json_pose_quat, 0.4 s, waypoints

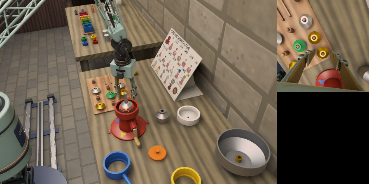R 701 137 39, 0 0 -100, 82 -58 0, 72. Camera 487 -977 974, 20 76 -62, 96 -28 -4
{"arm": {"position": [0.701, 0.137, 0.039], "rotation": [0.000, -0.888, -0.460, 0.001], "gripper": 0.072}}

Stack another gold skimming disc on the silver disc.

{"arm": {"position": [0.700, 0.137, 0.035], "rotation": [-0.002, -0.888, -0.460, -0.001]}}
